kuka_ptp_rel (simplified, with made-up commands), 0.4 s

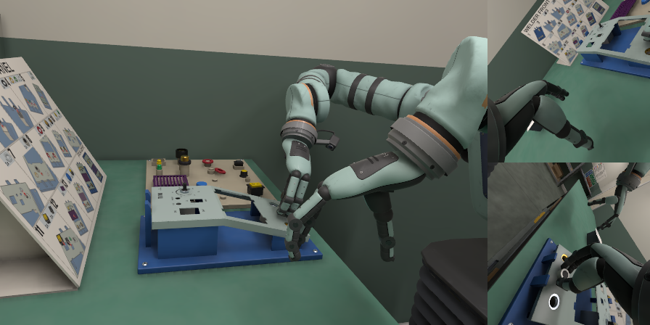R joints 94 79 -70 128 100 -48 0, 498 -107 44, 28 3 -96, 14 99 7, 17, tips 13 26 105, 20 54 106, 5 57 105. L joints 120 76 -83 132 97 -87 105, 503 133 104, 0 0 -100, -99 15 0, 81, tips 13 10 103, 17 -88 105, 3 -88 105. Torso joints 103. Base. Camera 661 447 294, -15 -94 -29, -99 13 7

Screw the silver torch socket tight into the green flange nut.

R: PTP_REL {A1 -0.16, A2 0.18, A3 -0.11, A4 0.58, A5 -2.22, A6 0.46, A7 3.45}
R: GRIP(0.0)
R: SET_thumb({thumb_x 1.4, thumb_y 15.4, thumb_z -7.2})
R: SET_index({index_x -2.1, index_y -12.7, index_z -3.9})
R: SET_middle({middle_x 0.3, middle_y -11.8, middle_z -4.1})
